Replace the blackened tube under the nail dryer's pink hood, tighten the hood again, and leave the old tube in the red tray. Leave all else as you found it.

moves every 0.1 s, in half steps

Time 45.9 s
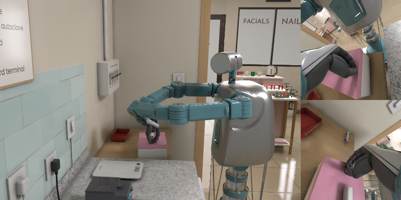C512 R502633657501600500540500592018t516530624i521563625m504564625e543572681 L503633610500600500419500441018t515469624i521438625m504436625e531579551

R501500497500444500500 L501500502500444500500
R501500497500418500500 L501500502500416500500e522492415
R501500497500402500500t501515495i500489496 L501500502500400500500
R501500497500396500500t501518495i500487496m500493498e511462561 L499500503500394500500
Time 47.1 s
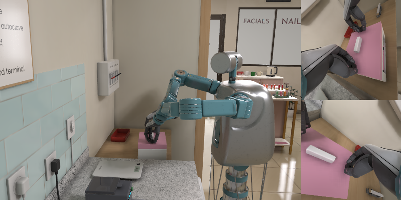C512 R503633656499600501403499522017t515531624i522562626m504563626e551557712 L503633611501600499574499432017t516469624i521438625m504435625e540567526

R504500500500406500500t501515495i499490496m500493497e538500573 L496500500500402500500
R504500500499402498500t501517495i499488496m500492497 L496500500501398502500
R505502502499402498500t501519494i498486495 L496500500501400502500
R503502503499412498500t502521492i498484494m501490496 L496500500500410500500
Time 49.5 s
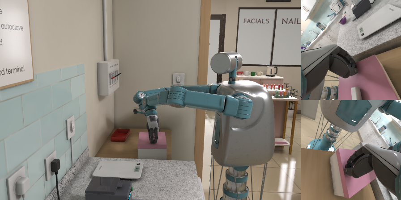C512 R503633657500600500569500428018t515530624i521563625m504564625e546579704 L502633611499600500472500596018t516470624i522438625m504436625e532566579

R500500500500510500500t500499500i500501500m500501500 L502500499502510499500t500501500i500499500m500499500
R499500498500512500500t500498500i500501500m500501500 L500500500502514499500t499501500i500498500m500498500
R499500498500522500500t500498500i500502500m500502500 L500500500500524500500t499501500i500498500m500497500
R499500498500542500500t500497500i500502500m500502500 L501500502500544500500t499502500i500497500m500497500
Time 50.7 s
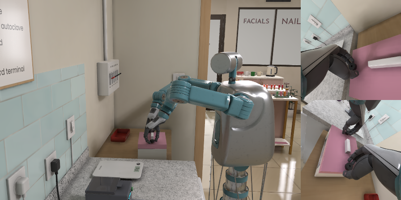C512 R503633657499600501443500418034t515522624i521571626m504571626e560569731 L502633612500600500590500544034t515478624i521429625m504429625e532555558

R501500497499570498500 L500500500500570500500
R501500497499568498500 L502500499500568500500
R499502498500572500500 L500500500499570498500
R496500500500584500500 L500500500499582498500e519496427
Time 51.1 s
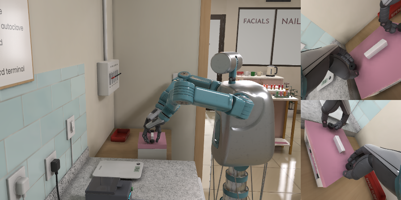C512 R504633656500600501410500456034t515522624i521571625m504571626e559562729 L502633612500600499600500495034t515478624i521429625m504429625e535554546

R495498498500596500500 L501500497502594499500e526494427
R497498497500600500500 L503500497502598499500
R497500497501598502500e459498431 L503500497500596500500
R496500502501582502500 L499500498500582500500
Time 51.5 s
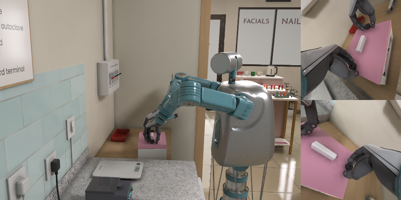C512 R503633656500600500401500515034t515522624i521571625m504571626e552563718 L503633611500600499579499439034t515478624i521429625m504429625e540553533

R498500501500566500500 L500500500502566499500
R500502500500556500500 L498500501502556499500
R500500500500554500500 L498498501500554500500e499530483
R499500498500558500500 L498500501498560501500e493580470
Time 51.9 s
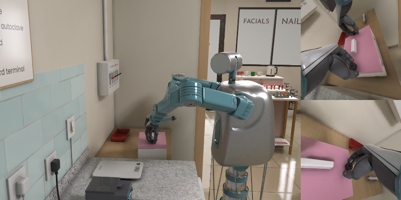C512 R503633656500600500420500560034t515522624i521571625m504571626e548564708 L503633611500600499542499409034t515478624i521429625m504429625e540553531

R497500499502562499500e482508447 L501502497500566500500e493600470
R498500501502566499500 L501500497502568499500e490596492
R498500501500578500500 L501500497500580500500
R499502503500592500500e486522436 L501502497500596500500
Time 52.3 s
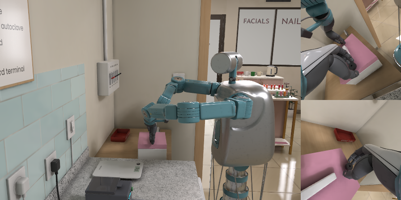C512 R502633656500600500461500592034t515522624i521571625m504571626e544567697 L503633610500600499490499401034t515478624i521429625m504429625e538572529

R499502503499602498500e488506426 L497500499501606502500
R501502502501604497500e495486421 L498500501501608502500
R501498502502594499500 L500498500500598500500
R498496501501576502500 L500500500500580500500
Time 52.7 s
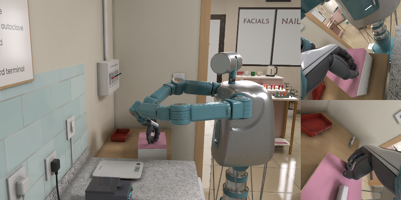C512 R503633657501600500529499596034t515522624i521571625m504571626e543567683 L503633610500600501427501431034t515478624i521429625m504429625e532578545

R499500503500548500500e499532483 L500500500498550501500
R499500503500520500500 L500500500498522501500
L499500498
R500500500
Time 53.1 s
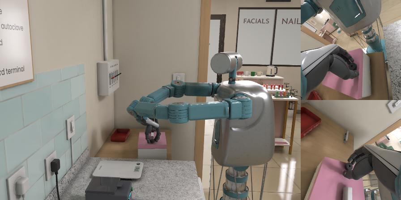C512 R502633657501600500543500590034t515522624i521571625m504571626e543571681 L503633610500600501417500444034t515478624i521429625m504429625e531578552

hold
hold
Rt500501500i500499500m500498500 Lt500499500m500501500
Rt500507500i500493500m500493500 Lt500493500i500506500m500507500
Rt500509500i500491500m500492500 Lt500489500i500511500m500511500
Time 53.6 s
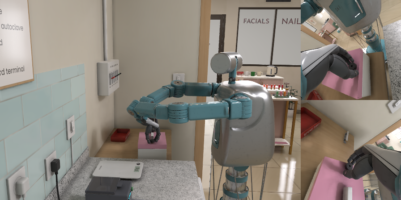C512 R502633657501600500542500591027t515526624i521567626m504567626e543571681 L503633610500600500417500444027t515474624i521432625m504433625e531578552

Rt501507499i500495499m500498499 Lt500495499i500502499m500501499
Rt500501500i500499500m500497500 Lt501489497i500506498m500502498
Rt500503499i500497499m500498499 Lt502481493i500510496m500504497
Rt501511497i499490498m501495499 Lt502478492i500513496m500507498
Rt502520494i499485496m501493498 Lt502480493
Rt502516496i499489497m500494498
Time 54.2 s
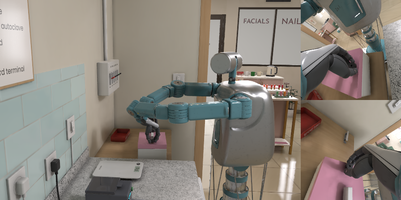C512 R502633657501600500542500591019t515530624i521563625m504563625e543571681 L502633610500600500418500443018t516469624i521436624m504436624e531578552

R499500498500482500500m500495498 L503498501500482500500
R499500498500456500500t502516495i499489496e502472514 L503500501500456500500
R501500497500428500500i500488496m501495498 L503500501500428500500i499511497
R501500497498408501500t501518494i500487495m501494497e506454546 L501500502500406500500t501487496i499507498m501503499e526484409
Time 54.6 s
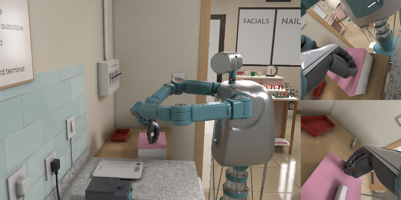C512 R502633657501600501515499599018t516530624i521564625m504563625e543567684 L503633610500600500437500423018t515469624i522437624m504436624e533578544

R499500498498396501500t501519493i499485495m501493497 L501500502500394500500
R499500498500392500500t501520493 L499500503500390500500t501485496i499508498m501504499
R499498498500404500500t501521493 L499500503500402500500t502483494i499510497m500506498e528450445
R500498500500418500500 L498500501501416502500t502480493i499511496m500507497
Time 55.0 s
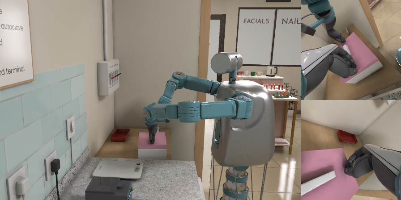C512 R503633656500600501440499580018t516530624i521563625m504563625e545560696 L503633611500600499512499401018t515469624i521436624m504435624e539571528

R500500500500428500500 L496500502500426500500e514438487
R500500500500432500500 L496500502502430499500
R500498500500434500500 L498500501502432499500i499511497e503482501
R500498500498436501500 L498500501500432500500e498518496
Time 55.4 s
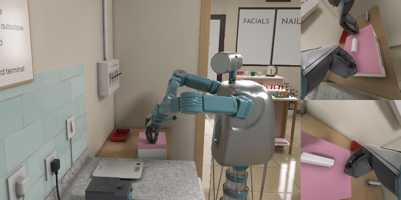C512 R503633656500600501409499541018t516530624i521563625m504563625e549557708 L503633611500600499557499418018t515468623i521436624m504435624e540562527

R500500500500430500500 L496500500500426500500t503483494i499510497m500506498
R500498500499416498500 L494500501500414500500t503484495
R500500500499404498500e537498567 L494500501500402500500t503483495m500507498
R502500499500402500500 L496500500501398502500t502481493i499512496
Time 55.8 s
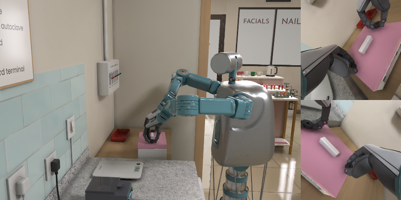C512 R503633656500600501402500481018t516530624i521563625m504563625e555557721 L503633611501600500594499467018t516469624i521436624m504436624e537565531

R502500499500404500500 L495500498501400502500
R502500499499416498500 L497500497500414500500t501479493m501507498
R500500500498430501500 L497500497498428501500
R499498498498438501500 L497500497498438501500e486502559
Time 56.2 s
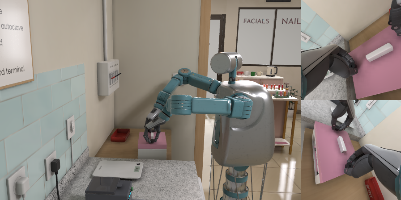C512 R503633656500600500427500432018t516531624i521563625m504563625e560556727 L502633612500600500597500524018t516469624i521437624m504437625e532568545

R499498498500438500500e502550519 L498500496500438500500
R499498498500432500500e498584519 L498500496499432498500
R500498500498428501500e493596510 L498500496499428498500e494504558
R500498500499420503500e485592487 L498500496499420498500e494496564
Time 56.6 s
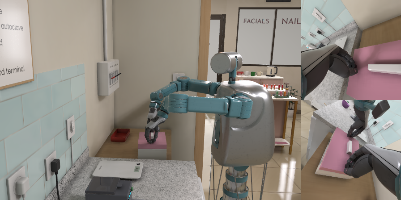C512 R503633657500600500467499406018t516530624i521563625m504563625e559570730 L502633612500600501574499567018t516469624i521437624m504436625e530568557

R501498502501406502500 L499500494500408500500t501484495i500508498m500506498e499490569
R499500503500396500500 L499500494500396500500t501483495e503482573
R498500501500390500500 L500500496499392498500t501480493i500510497m500507497e509472577
R500498500500398500500t499520493 L500500496499398498500t501477492i499511497e510480566
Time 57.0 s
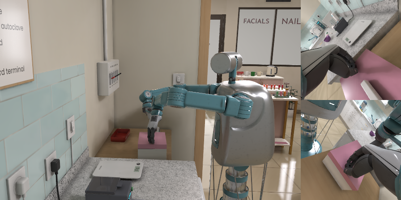C512 R503633657500600499538499407017t517531624i521564625m504563625e552580718 L502633611500600500511500599018t516470624i521437624m504437625e531565571

R500498500502414499500 L500500496500414500500e508492547
R502498499502438499500 L501500497500440500500
R502498499503468501500 L504500498500470500500m501507497
L504500498
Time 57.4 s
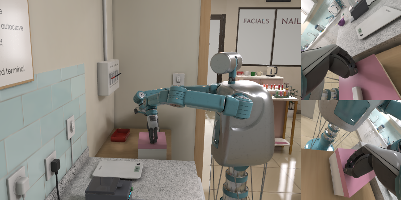C512 R503633657500600499568499426017t516531624i521563625m504563625e546580705 L502633611499600500475500597018t515470624i521438625m504437624e532565578

hold
hold
hold
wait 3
R502498499500504500500t499511496i500492497m500496498 L502500499502506499500t501487496i500506498m500504498
